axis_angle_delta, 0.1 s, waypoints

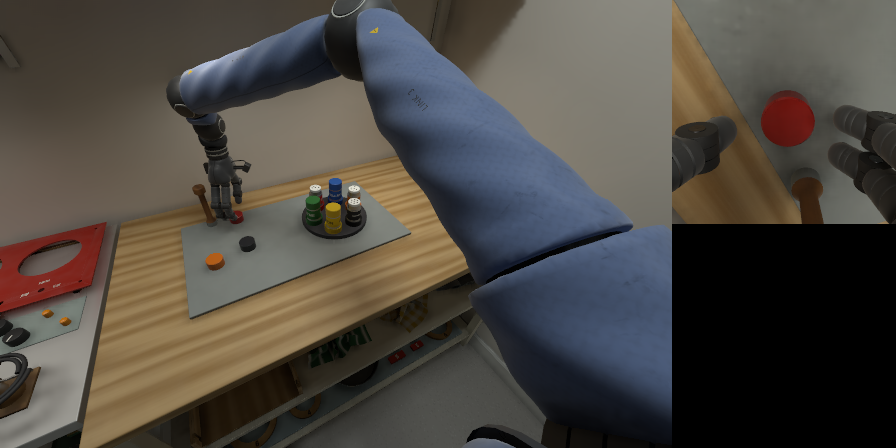R 908 83 924, 0 1 -100, -94 34 1, 69, tips 0 -47 177, 15 45 178, -15 45 178. Base. Camera 140 -28 1434, 73 -23 -64, -30 -95 0

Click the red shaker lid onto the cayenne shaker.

position: 0.0 0.0 -0.2; rotation: -0.20 0.32 -0.93 0.2; gripper: 6.9; thumb: 0.0 0.2 0.0; index: 0.0 -0.2 0.0; middle: 0.0 -0.2 0.0
base: 0.0 0.0 0.0
